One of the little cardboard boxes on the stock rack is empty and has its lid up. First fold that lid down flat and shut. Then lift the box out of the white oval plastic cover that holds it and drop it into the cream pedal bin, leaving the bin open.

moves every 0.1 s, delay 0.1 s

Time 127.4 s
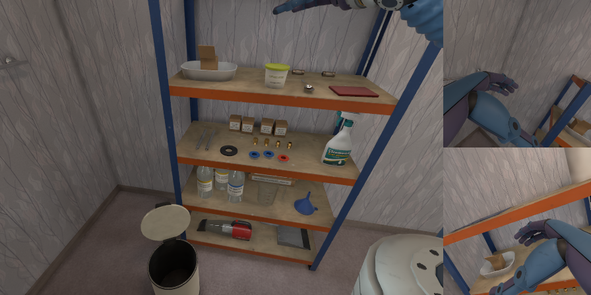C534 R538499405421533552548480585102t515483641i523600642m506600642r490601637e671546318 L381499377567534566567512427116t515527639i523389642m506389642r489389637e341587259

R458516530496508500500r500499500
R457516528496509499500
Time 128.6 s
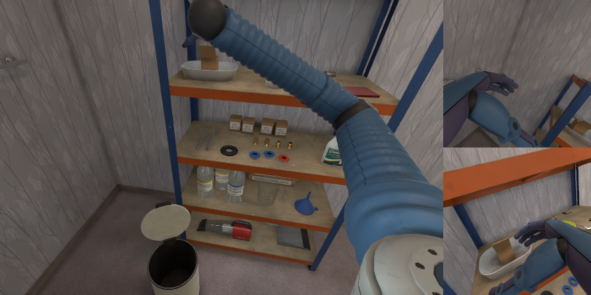C534 R484525442451546574579487560102t515482641i523600642m506600642r490601637e600564388 L382499377567534566567512427116t515527639i523389642m506389642r489389637e342587259

R478508516500501500500
R485505511500501500500
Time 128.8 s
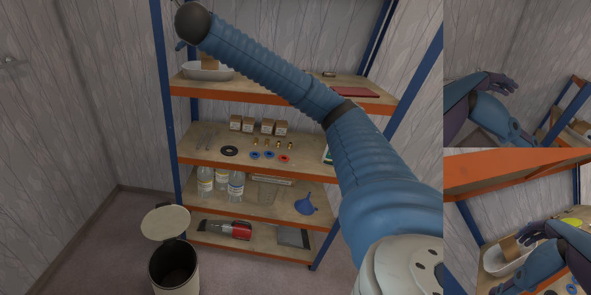C534 R478528446453546575580486559102t515482641i523600642m506600642r490601637e593565390 L382499377567534566567512427116t515527639i523389642m506389642r489389637e342587259

R491502506
R496500501501500500500
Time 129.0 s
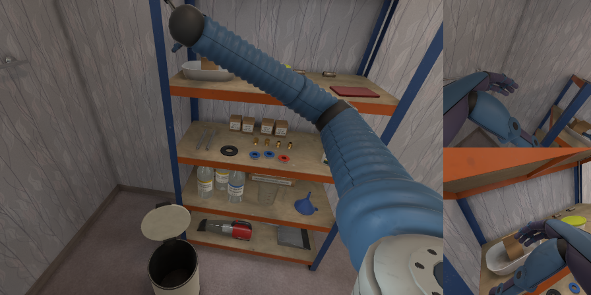C534 R475529449453546575580486558102t515482641i523600642m506600642r490601637e589566391 L382499377567534566567512427116t515527639i523389642m506389642r489389637e342587259

hold
hold
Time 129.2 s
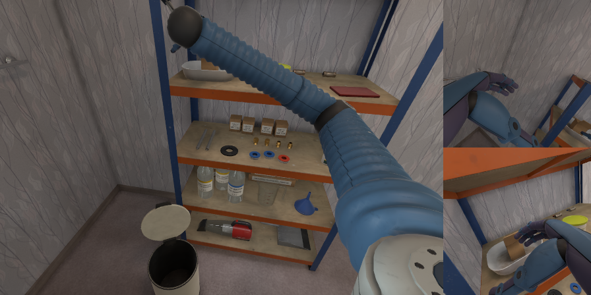C534 R475529449453546576580486558102t515482641i523600642m506600642r490601637e588566392 L382499377567534566567512426116t515527639i523389642m506389642r489389637e342587259

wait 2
R499497498
R500496497
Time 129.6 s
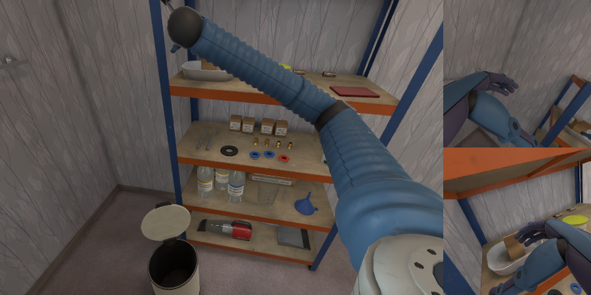C534 R475529449453546576580486558102t515482641i523600642m506600642r490601637e588566392 L382499377567534566567512426116t515527639i523389642m506389642r489389637e342587259

R500496497
hold
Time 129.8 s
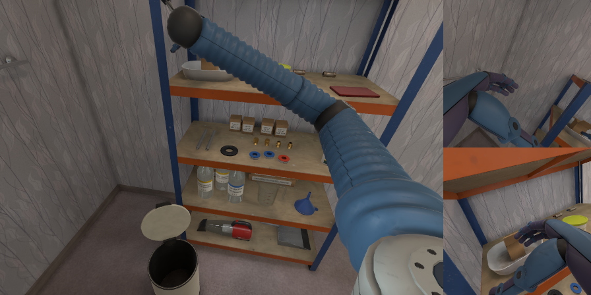C534 R475529449453546576580486558102t515482641i523600642m506600642r490601637e588566392 L382499377567534566567512426116t515527639i523389642m506389642r489389637e342587259

hold
R499503505499501499500
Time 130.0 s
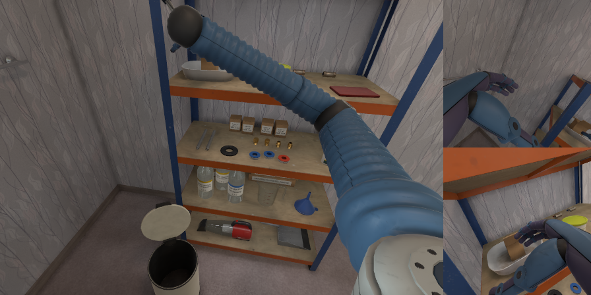C534 R475529449453546576580486558102t515482641i523600642m506600642r490601637e588566392 L382499377567534566567512426116t515527639i523389642m506389642r489389637e342587259

R499507513498503498500
R500507520497504498500e493500502
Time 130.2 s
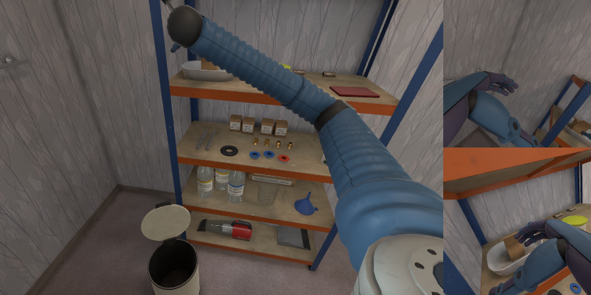C534 R475529450454546576580486558102t515482641i523600642m506600642r490601637e588566392 L382499377567534566567512426116t515527639i523389642m506389642r489389637e342587259

R501505524497505497500e490497503
R502502524497505497500
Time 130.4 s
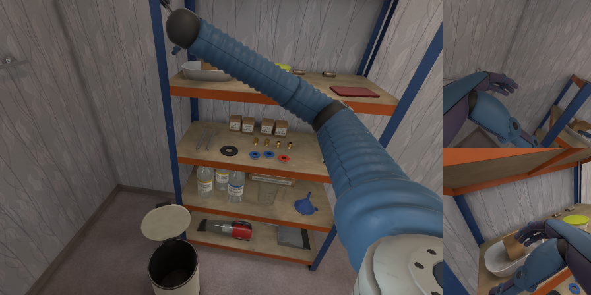C534 R475532455457549576582486556102t515482641i523600642m506600642r490601637e587566392 L382500377567534566567512427116t515527639i523389642m506389642r489389637e342587259

R501501521497504497500
R502494518497503498500
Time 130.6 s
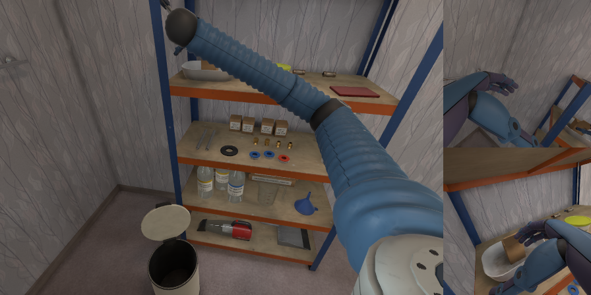C534 R476533460461552576583485553102t515482641i523600642m506600642r490601637e585565393 L382499377567534566567512426116t515527639i523389642m506389642r489389637e342587259

R502491515498503499500
R502489513
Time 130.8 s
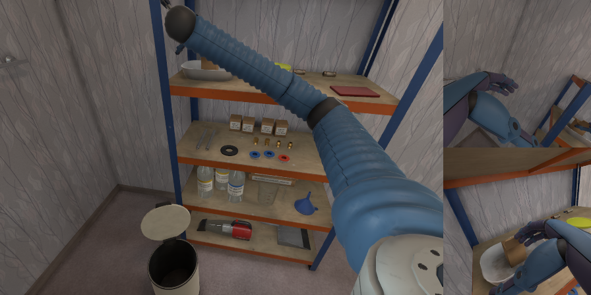C534 R476533465463554576584485551102t515482641i523600642m506600642r490601637e583564393 L382499377567534566567512426116t515527639i523389642m506389642r489389637e342587259

R502489513
R503490513
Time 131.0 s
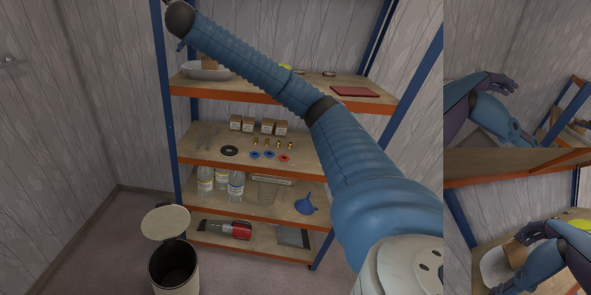C534 R477531468465555576585486550102t515482641i523600642m506600642r490601637e581564394 L382499377567534566567512426116t515527639i523389642m506389642r489389637e342587259

R502491513e496495501
R502492513
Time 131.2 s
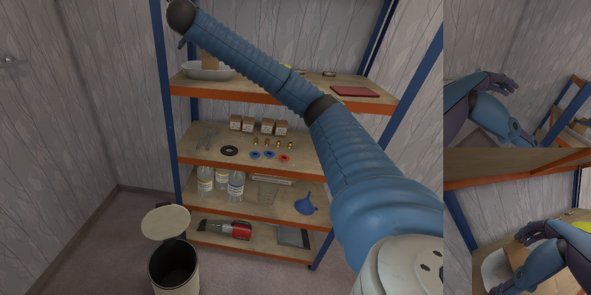C534 R477529471465555576585486550102t515482641i523600642m506600642r490601637e580563394 L382499377567534566567512427116t515527639i523389642m506389642r489389637e342587259

R502492511
R502495510
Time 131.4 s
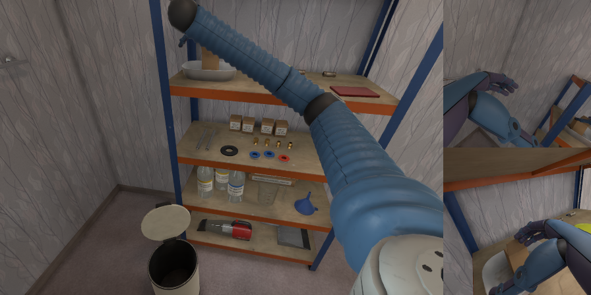C534 R478528474465555576585486550102t515482641i523600642m506600642r490601637e580562394 L382499377567534566567512426116t515527639i523389642m506389642r489389637e342587259

R502497507
R501501504
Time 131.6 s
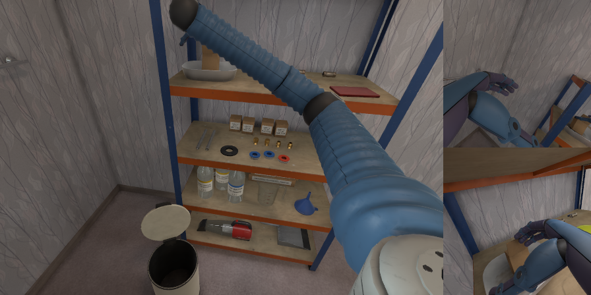C534 R478527477465555576585485550102t515482641i523600642m506600642r490601637e580561394 L382499377567534566567512426116t515527639i523389642m506389642r489389637e342587259

R500505501
R500508500
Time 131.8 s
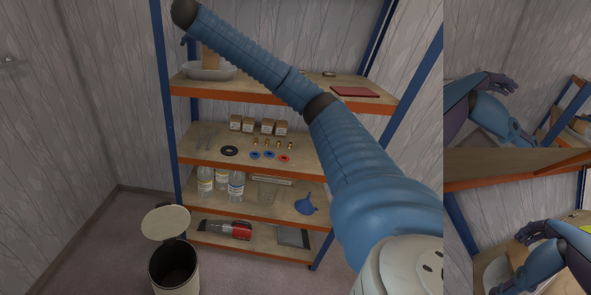C534 R479528478465555576585485550103t515482641i523600642m506600642r490601637e580562394 L382499377567534566567512426116t515527639i523389642m506389642r489389637e342587259

R500510501
R501508504
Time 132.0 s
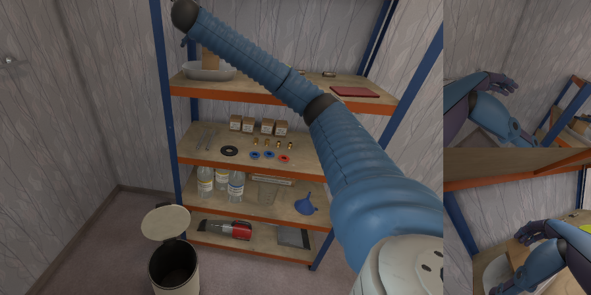C534 R479530479465555576585485550103t515482641i524600642m506600642r490601637e580563394 L382499377567534566567513426116t515527639i523389642m506389642r489389637e342587259

R501505506
R502505508
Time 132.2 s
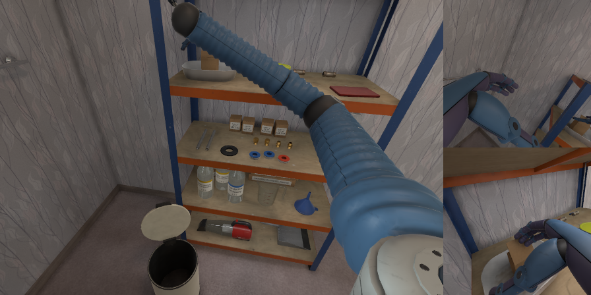C534 R479532480465555576585485550103t515482641i523600642m506600642r490601637e581564394 L382499377567534566567512426116t515527639i523389642m506389642r489389637e342587259

R502505510
R502506511e500500500
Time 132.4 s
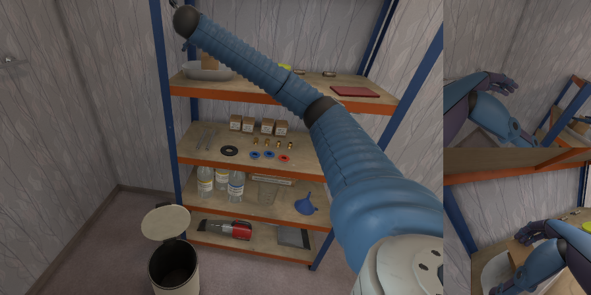C534 R479534482465555576585485550103t515482641i523600642m506600642r490601637e581564394 L382499377567534566567512426116t515527639i523389642m506389642r489389637e342587259

R502507510e499502500
R502507508
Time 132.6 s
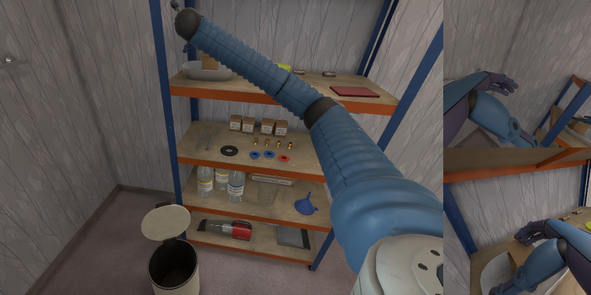C534 R479535485465555576585485550103t515482641i523600642m506600642r490601637e581564394 L382499377567534566567512426116t515527639i523389642m506389642r489389637e342587259

R501507506
R500506503
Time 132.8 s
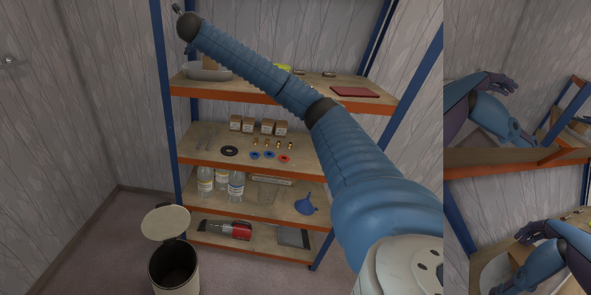C534 R480538487465555576585485550103t515482641i523600642m506600642r490601637e581565393 L382499377567534566567512426116t515527639i523389642m506389642r489389637e342587259

R500503501
R500502499
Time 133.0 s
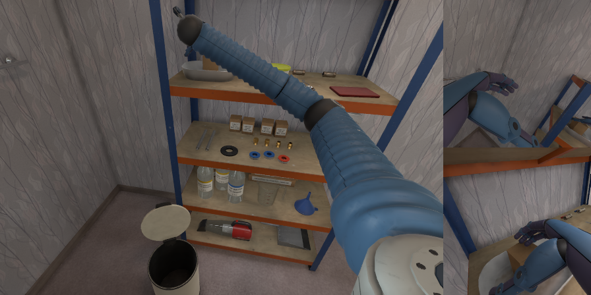C534 R480539488465555576585485550103t515482641i523600642m506600642r491601637e582566393 L382500377567534566567512426116t515527639i523389642m506389642r489389637e342587259

Rr498500501
R499501500r497500501
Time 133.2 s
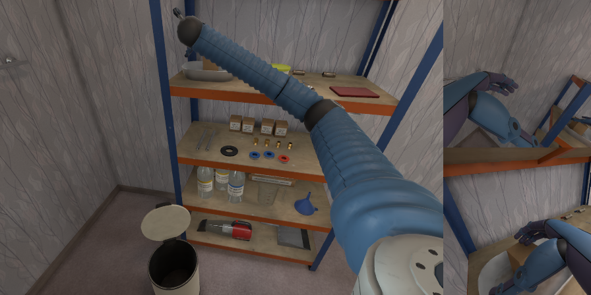C534 R480539488465555576585485550103t515482641i523600642m506600642r492601637e582567394 L382499377567534566567513427116t515527639i523389642m506389642r489389637e342587259

hold
Rr496500501
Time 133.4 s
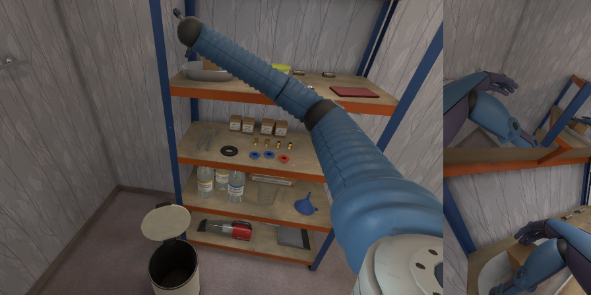C534 R480539488465555576585484550103t515482641i523600642m506600642r492601637e582567394 L382500377567534566567512426116t515527639i523389642m506389642r489389637e342587259

R500500499
R500495499r495499501
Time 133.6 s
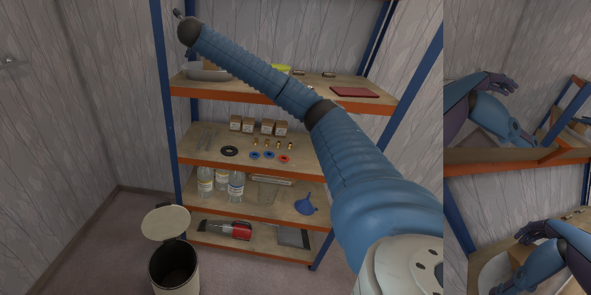C534 R480539488465555576585484550103t515482641i523600642m506600642r492601637e582567394 L382500377567534566567512426116t515527639i523389642m506389642r489389637e342587259

R500490500
R502488501500496501500
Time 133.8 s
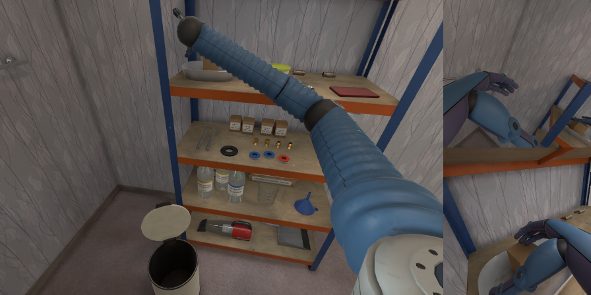C534 R480539488465555576585484550103t515482641i523600642m506600642r490601638e581566394 L382500377567534566567512426116t515527639i523389642m506389642r489389637e342587259

R506489501501491501500r500500499
R510493502501487501500r502500499e524500494
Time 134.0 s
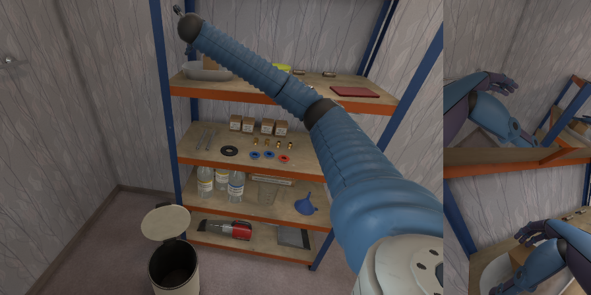C534 R480537489464555575584485552102t515482641i523600642m506600642r487601638e582566393 L382500377567534566567512426116t515527639i523389642m506389642r489389637e342587259

R511496503501485501500
R511498504502483501500
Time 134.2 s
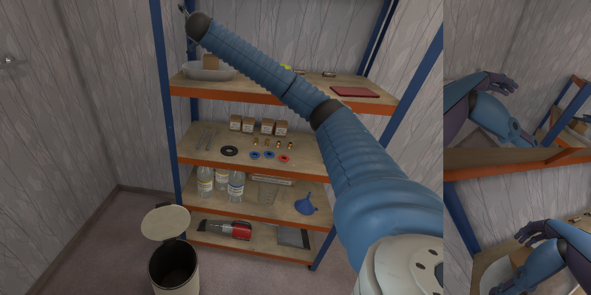C534 R482536489457554572579485559102t515482641i523600642m506600642r488600637e587565392 L382499377567534566567512426116t515527639i523389642m506389642r489389637e342587259

R510498505502483501500r501500500
R511499505502483501500
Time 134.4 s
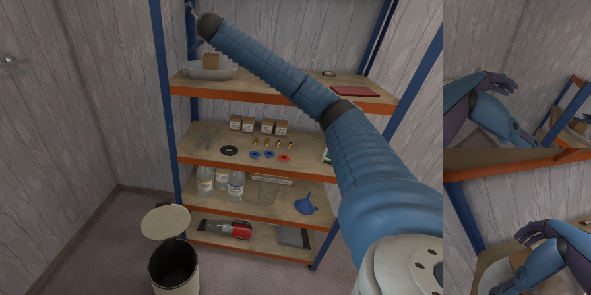C534 R484535490448553567572485568102t515482641i523600642m506600642r489600637e594566390 L382499377567534566567513427116t515527639i523389642m506389642r489389637e341587259

R510499505502483501500
R509501504502483500500
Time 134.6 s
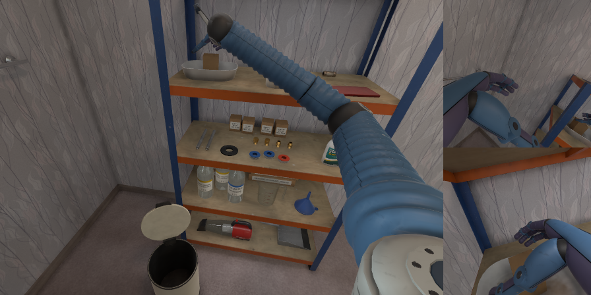C534 R486536492440552561563484576102t515482641i523600642m506600642r489600637e600567388 L382499377567534566567512426116t515527639i523389642m506389642r489389637e341587259

R509502503502484500500e520500491
R508506503501488501500
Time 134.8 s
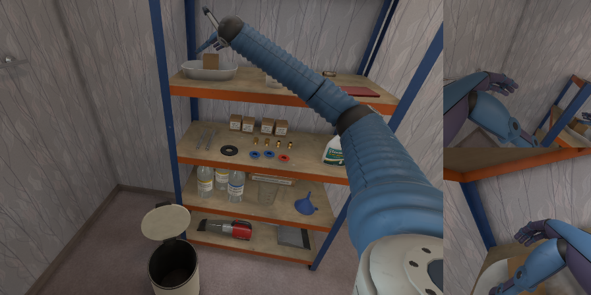C534 R487536493433551553553483583102t515482641i523600642m506600642r490600637e605567385 L382499377567534566567512426116t515527639i523389642m506389642r489389637e341587259

R507512503501492501500
R504519501
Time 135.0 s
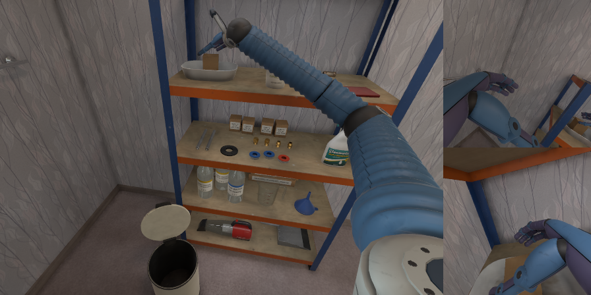C534 R489538493428551547545482588102t515482641i523600642m506600642r490600637e609567383 L382499377567534566567513426116t515527639i523389642m506389642r489389637e341587259

R502522499 L499499498
R500520498
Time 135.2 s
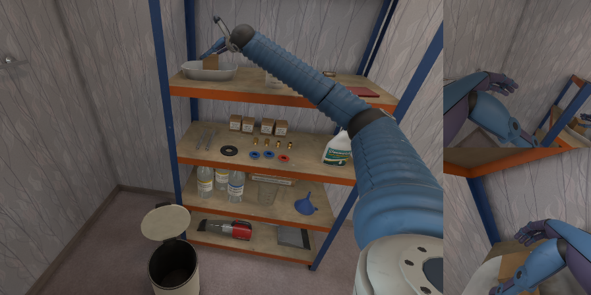C534 R490542494426550545542482589102t515482641i523600642m506600642r490600637e611569382 L382499377567534566567512426116t515527639i523389642m506389642r489389637e341587259

R500514499
R500507498
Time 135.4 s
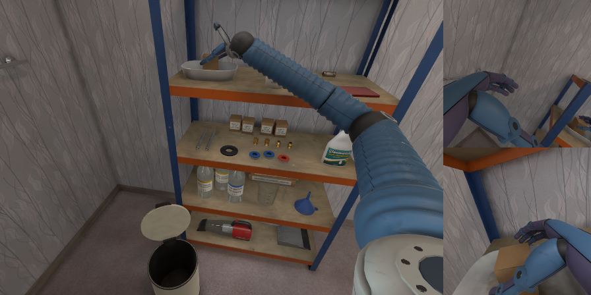C534 R490547494426550545542482589102t515482641i523600642m506600642r490600637e612570381 L382499377567534566567512426116t515527639i523389642m506389642r489389637e341587258

R500501498
hold
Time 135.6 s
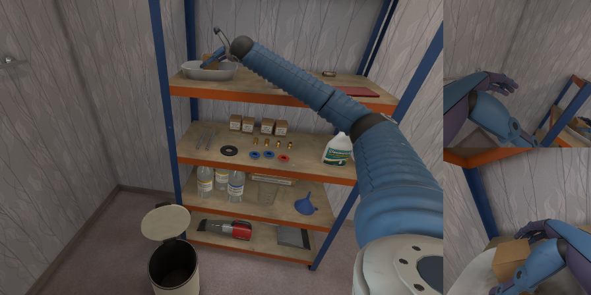C534 R490549494426550545542482589102t515482641i523600642m506600642r490600637e613571381 L382499377567534566567512426116t515527639i523389642m506389642r489389637e341587258

hold
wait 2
R499498498
